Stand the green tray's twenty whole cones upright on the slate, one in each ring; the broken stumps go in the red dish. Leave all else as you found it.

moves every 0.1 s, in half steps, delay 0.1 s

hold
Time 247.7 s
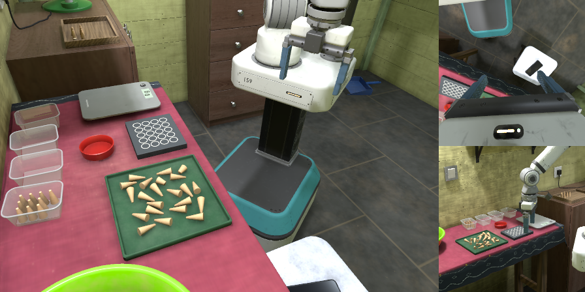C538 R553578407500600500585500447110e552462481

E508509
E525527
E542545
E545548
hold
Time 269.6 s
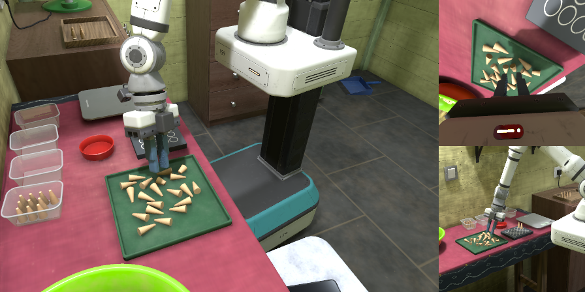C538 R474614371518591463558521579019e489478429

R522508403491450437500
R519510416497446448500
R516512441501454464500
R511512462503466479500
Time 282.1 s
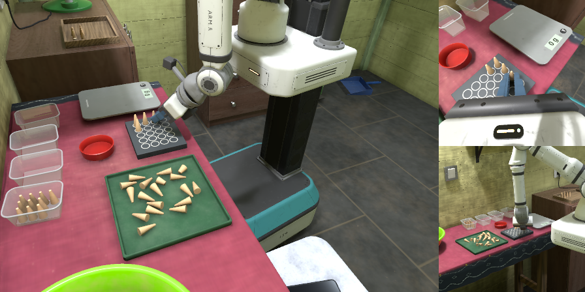C538 R462618429433569527534496594010e502485416

hold
R503498500
R508490497
R516484493
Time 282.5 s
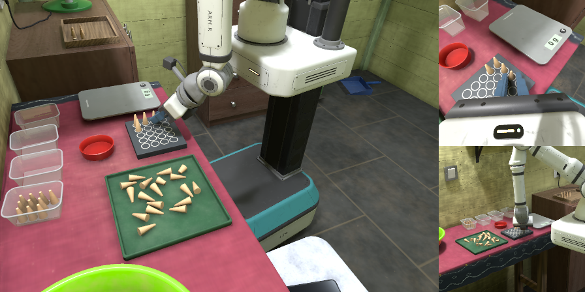C538 R462618429433569527534496594018e503485416

R516482487496502502500
R513488482490506505500
R507490464474520512500
R507492446458536519500
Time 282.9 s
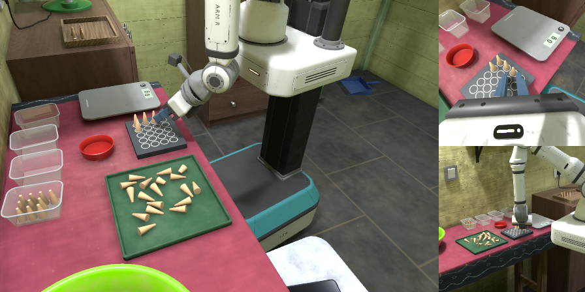C538 R465616426432569526537501593018e506482416

R507492433444548526500
R506494429437554528500
R503496429433558530500
R501496430431560528500
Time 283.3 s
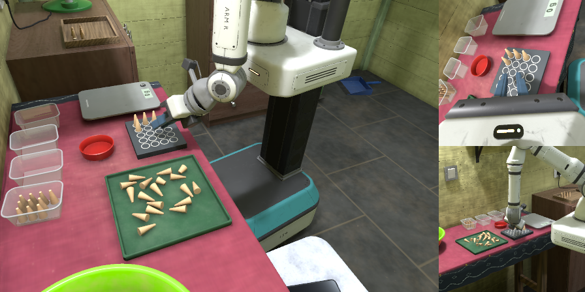C538 R466614413429566523561542567018e512483414

R503498429430560527500
R503498429428562526500
R503500429427562524500
R500500429428562523500
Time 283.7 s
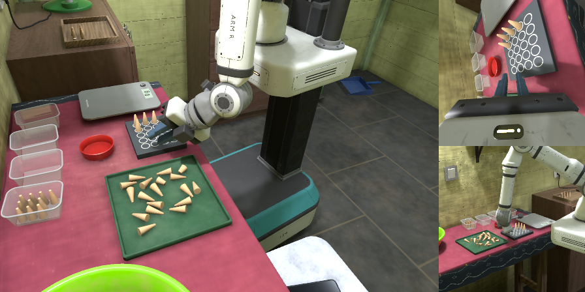C538 R467614399426564523567574509018e515486411

R500500429428562523500
R501500428427564522500
R501502428425564523500
R500502429425564523500
